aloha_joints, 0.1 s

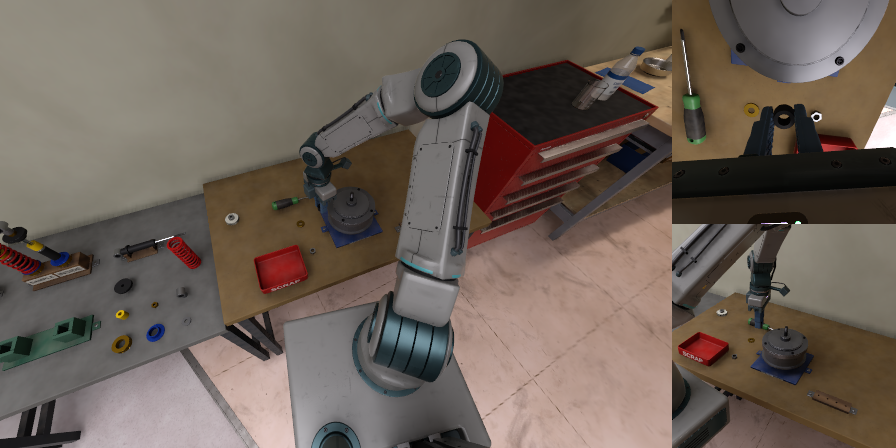R joints 30 46 50 115 -51 45 -60, 513 68 138, 0 0 -100, -93 -37 0, 21. Torso joints 596. Base. Head -12 55. Camera -6 134 796, 55 -12 -82, -22 -98 0
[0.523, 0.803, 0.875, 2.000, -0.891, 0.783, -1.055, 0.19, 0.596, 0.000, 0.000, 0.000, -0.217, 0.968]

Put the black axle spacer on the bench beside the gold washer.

[0.406, 0.883, 0.826, 1.997, -0.992, 0.734, -1.065, 0.00, 0.596, 0.000, 0.000, 0.000, -0.216, 0.968]
